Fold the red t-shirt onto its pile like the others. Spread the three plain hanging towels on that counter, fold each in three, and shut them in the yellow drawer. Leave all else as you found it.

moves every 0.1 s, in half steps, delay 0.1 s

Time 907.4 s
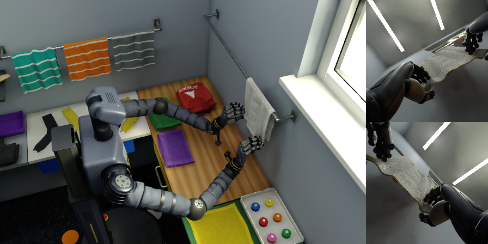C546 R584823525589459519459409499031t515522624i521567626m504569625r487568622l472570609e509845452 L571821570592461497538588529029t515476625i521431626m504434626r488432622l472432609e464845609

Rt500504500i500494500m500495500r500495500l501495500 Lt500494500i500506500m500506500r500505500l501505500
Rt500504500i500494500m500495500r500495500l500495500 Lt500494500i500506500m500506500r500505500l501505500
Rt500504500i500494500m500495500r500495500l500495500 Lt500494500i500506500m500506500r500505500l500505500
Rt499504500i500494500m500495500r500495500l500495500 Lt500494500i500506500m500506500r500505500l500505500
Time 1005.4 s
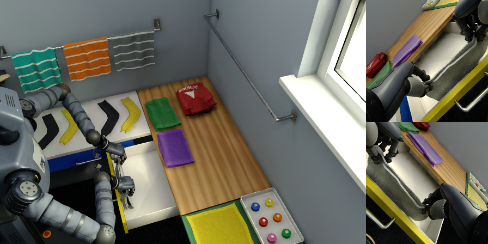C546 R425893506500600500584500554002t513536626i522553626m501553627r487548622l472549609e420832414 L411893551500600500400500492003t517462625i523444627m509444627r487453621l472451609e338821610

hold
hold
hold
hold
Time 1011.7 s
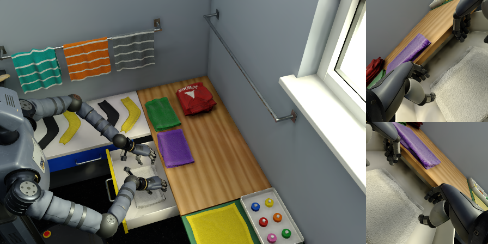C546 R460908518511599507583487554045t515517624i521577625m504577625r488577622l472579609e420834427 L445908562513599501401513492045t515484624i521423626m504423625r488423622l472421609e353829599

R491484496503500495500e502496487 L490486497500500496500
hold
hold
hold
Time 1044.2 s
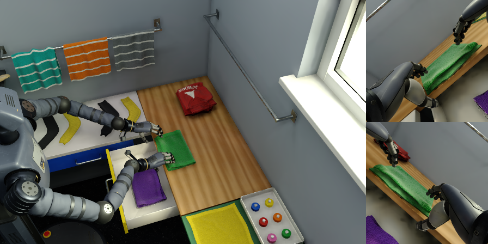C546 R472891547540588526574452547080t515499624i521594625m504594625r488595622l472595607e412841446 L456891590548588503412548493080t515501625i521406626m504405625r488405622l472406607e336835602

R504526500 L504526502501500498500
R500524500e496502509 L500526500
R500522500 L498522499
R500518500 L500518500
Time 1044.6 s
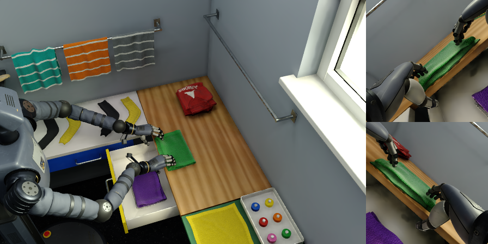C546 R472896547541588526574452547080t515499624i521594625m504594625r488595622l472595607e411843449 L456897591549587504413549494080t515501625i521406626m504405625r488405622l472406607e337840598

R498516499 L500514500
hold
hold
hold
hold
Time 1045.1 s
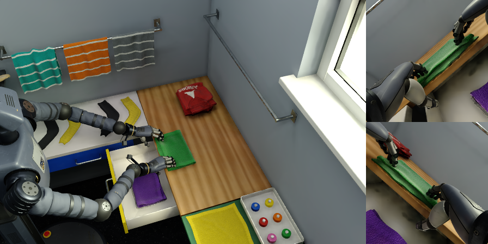C546 R472899547541587526574451547081t515499624i521595625m504595625r488595622l472595607e409843450 L456899591549587504413549494080t515501625i521406626m504405625r488405622l472406607e337842596

R502502501502500496500t500508500i500491500m500491500r500492500l500493502 L503502499499500497500t500493500i500507500m500509501r500509500l500509502
R502502501504500493500t500512500i500487500m500488500r500488500l500489502 L502504501499500493500t500489500i500510500m500512501r500512500l500512502
R500502500504500493500t500512500i500487500m500488500r500488500l500489501 L500504500499498493500t500490500i500510500m500512500r500512500l500512501
R498502499503500495500t500511500i500487500m500488500r500488500l500487500 L500502500501498494500t500490500i500511500m500512500r500512500l500507499
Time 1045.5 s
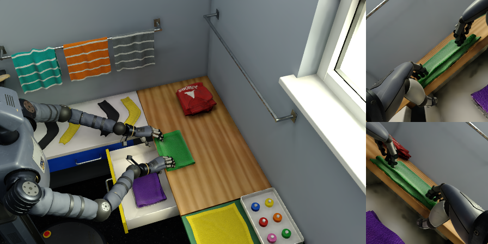C546 R473899547544585528572448546063t515508624i521586625m504586625r488586622l472586609e409844450 L457899591552585503415552493065t515493625i521413626m504413626r488414622l473417611e336844594

R499504497503500495500t500510500i500488500m500488500r500488500l500488500 L499504502501500494500t500490500i500511500m500512500r500512500l500508499
R501504498505500494500t500509500i500488500m500488500r500489500l500494500 L499506502501500494500t500490500i500511500m500513500r500511500l500503500
R502506496505502494500t500499500i500499500m500499500r500495500l500499500 L498506504501500494500t500490499i500511499m500506499r500505500l500504500
R500508496503502495500t501509498i499493499m500497499r500495500l500498500 L498506504501500494500t500497500i500507500r500504500l500503500
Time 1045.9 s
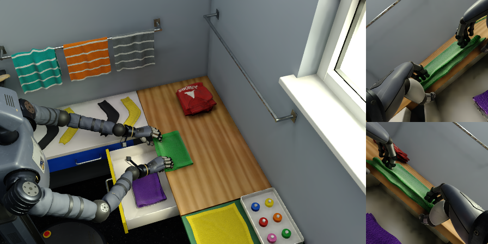C546 R473898548548582531569443545040t515520625i521575626m504575626r488574622l472574609e407845450 L457898590557582504418557494042t515481625i521424626m504424626r488426622l473425610e335848590

R496508494504502493500t500502500i500495500m500495500 L497508501501498489500t500497500i499506500m500501499
R495508493507502490500t500504500m500495500 L493508501500498487500t500497499i499504499m500503499r500505500l500503500
R493508492508500488500t500497501i500495500m500495500 L490508502500498487500t501483496i499510497m500507498r500505499l500503500
R492508494509500487500t500508499i499494499m500497499r500495499l500497500 L490508502503498486500t500499500i500503499m500505500r500502499l500499500
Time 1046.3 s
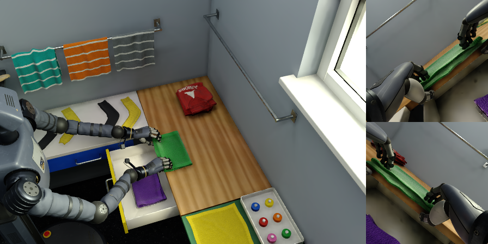C546 R472898547554577534565436541036t515523624i522573626m504574626r488572622l473572609e405847450 L457898590564577504424564494034t515475624i521428626m504425625r488429622l472429609e332855582

R492508494509502487500t501510498i499493498m500496499r500495499l500496500 L490508502503500486500i500500501m500501500l500499500
R490506493508502488500t500506499i500494499r500495499 L488508501501500485500t500495499i500505499m500502500r500503500l500502500
R490506493508500488500t501512497i500489498m500494499r500495500l500497500 L490506502501498485500t501481494i499512497m500505498
R492504494508500488500t499494501i500500501m499498500r500502500l500503500 L491504500502498487500t502480494i499513497m500506498r500504500l500503500
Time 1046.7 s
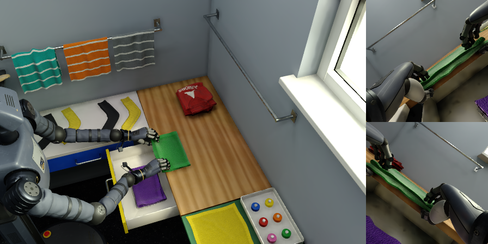C546 R470898547562568539558427537025t516530623i521569625m505570625r488568622l473568609e403850450 L455898590573568505432573495025t516469623i521430625m504428625r488431622l472430609e330861572

R494502495504500491500l500504500 L491504500501498489500t499511503i500498501m500502501r500498500l500497500
R496502496503500495500i500502500r500504499 L493502501t499521505e502510474
Rr500501499 L496502503499500497500t499522504i500497501r500497500e501506485
L499502502501500498500t500507501i500498500e502502496
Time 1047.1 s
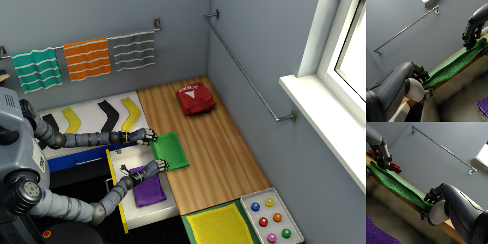C546 R469898546566563542553422534030t515525624i521570626m504570625r488571621l473572609e402850450 L454898590577563506437578495029t515475624i521431625m504430626r488430622l472428609e330864565

R500500500r500499500 Lt500499500
Lm499502500r500501500
hold
R500500500501500498500t500501501i500498500m500497500l500498500 Lt500497499i500501500m500504499r500502500l500502500
R498500499t500504501i500495500m500494500r500496500l500495500 L500498500t500494500i500505500m500507499r500506500l500505500
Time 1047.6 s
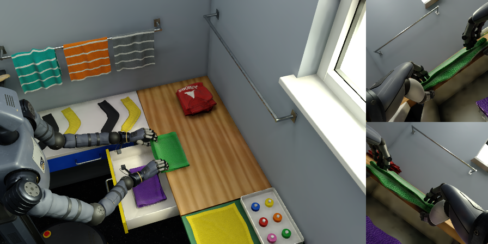C546 R469898546566563542553422534031t515524624i521570625m504570625r488570621l473572609e402851449 L454898590578563506438578495032t515477625i521429625m504430626r488430622l472428609e330864564

R496498498503502499500t500505500i500494500l500495500 L500496500
R497496496t500506500i500494500m500494500r500496500l500495500 L498496499i500505500m500506499r500506500l500505500
R496496498t500506499i500493499m500493499r500496500l500495500 L496496500499500497500t500496500i500506500m500506499r500506500l500506500
R496496498501500498500t500505500i500493500m500493499r500496500l500495500 L496496500t500495500i500506500m500506500r500506500l500506500
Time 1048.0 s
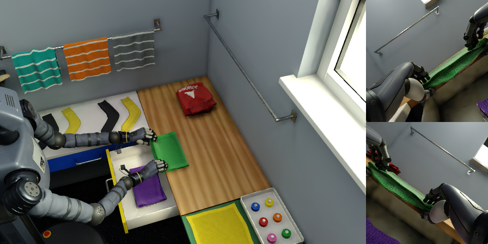C546 R468897546567562542552421533022t515529625i521565626m504566626r488566621l473566609e401851449 L454897590578563506438578495022t515471625i521433626m504435626r488435622l472433609e330864564

R496496498t500505500i500494500m500493499r500496500l500495500 L496496498t500495500i500506500m500506500r500506499l500506500
R498498499t500504500i500494500m500494499r500496500l500495500 L498496499t500495500i500507500m500506500r500507499l500506500
R498498499t500505500i500492499m500493499r500496500l500495500 L497496501501500498500t500495500i500507500m500507499r500506499l501506500
R498496499501500498500t500505500i500492499m500493499r500496500l500495500 L497496501t500494500i500508499m500508499r500505500l501506500
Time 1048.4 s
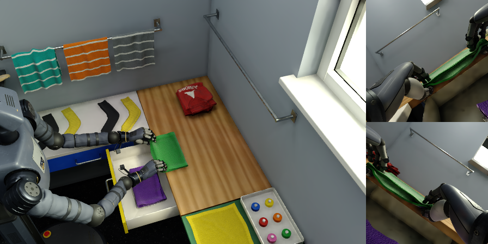C546 R468896545567561542551421532010t515534625i521559626m504560626r488561621l473560609e401851448 L453896589579562506439579495012t515467625i521439626m504440627r487442622l472441610e329864564

R499496497t500506500i499491499m501493499r500496500l500495500 L498496499t500493500i500510499m500508499r500505500l500506500
Rt500505499i499491498m501492499r500496500l500495500 Lt500495499i500510498m501508498r500506500l500506500
R500498500t500503498i499495498m500492498r500496500l500495500 Lt500496498i499505498m501509498r500506499
Rt501509498i499493498m500496498r500494500l500496500 L500500500t500483495i499511496m501507497r500506499
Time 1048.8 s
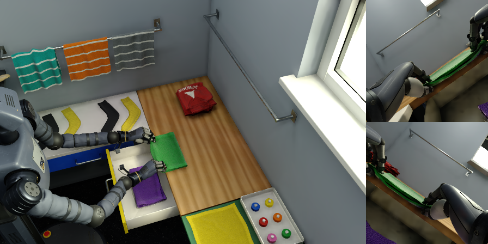C546 R467895545568560543551420532006t515534626i522555627m504556627r488556621l473553609e401851448 L453895589579561506439579496007t515466626i522444627m503445627r487448622l472449610e328864564

Rt502525492i498485495m501493496r500492500l500497500 Lt502467487i498519492m501510494
Rt504539483i498477491m501489494 L499502502498500499500t505455478i497526489m501513492
Rt506546475i498473487m501486492 Lt505455476i496527488m501515492
Ri498473487 Li495527487
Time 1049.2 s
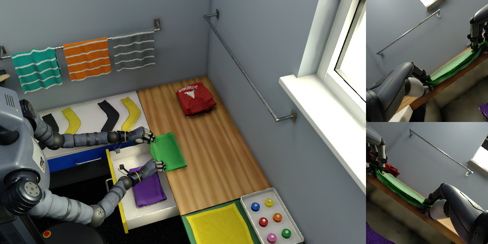C546 R467895545568560543551420532004t514536626i520554627m504554627r487550622l472549609e401851448 L453895589580560506440580495003t516463625i523444627m504445627r486451623l472451610e328864564

Lm500515492r502507496
Li496528487
R499498497 L500500500501498503500
R499492497499500502500 L497494501
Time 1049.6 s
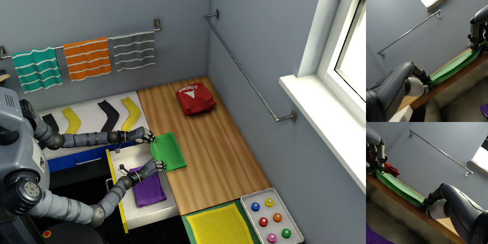C546 R467895545568560543551420532002t515537625i522554627m503554626r487549622l473549609e401851448 L453895589580560505440580495002t516462625i523444627m506445627r487453621l472451610e328864564

R498486499497500505500m502486493 L497486501500500504500r501504498
R498478499496500507500 L497478501499500506500
R500468500496500507500 L498470499501500507500
R500462500497500505500 L500464500501500507500
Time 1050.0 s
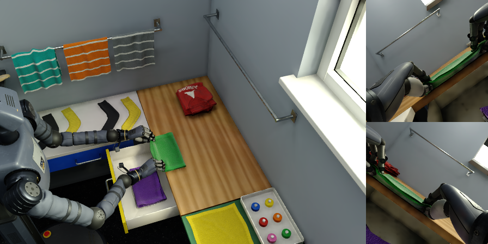C546 R467892545566563542553422533001t515538625i522554627m503554626r488548622l473549609e402851444 L452892589578563506437578495002t516461625i523444627m506445627r488455620l472451610e325863568

R503456499494500508500e519488480 L503454499499500511500
R503452499491500513500t506544476e525482481 L503450499498500517500
R504448502490500515500 L503448499497500519500
R502448501490500515500 L503448499497500519500
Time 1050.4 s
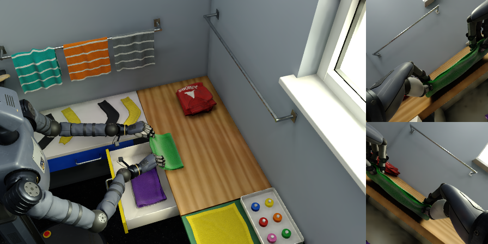C546 R467883545561569539559428537001t515538625i522554627m503554626r488548622l473549609e406849440 L452883589572570506431572495002t516462625i522444627m506445627r488456620l472451610e323856583

R502452501491500513500 L502454501498500517500
R502458501492500512500 L502458501500500513500
R502472501494500508500 L500472500500500509500
hold
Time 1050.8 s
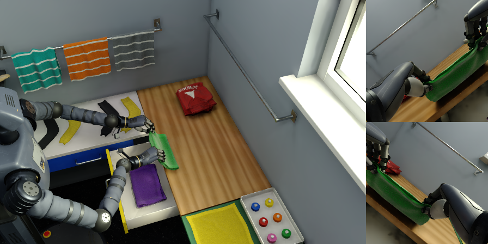C546 R467873545553578534566437541001t515538625i522554627m503554626r488547622l473549609e411845439 L453873589563578505422563494002t516462625i522444627m506445627r488456620l472451610e326840600

hold
hold
hold
hold
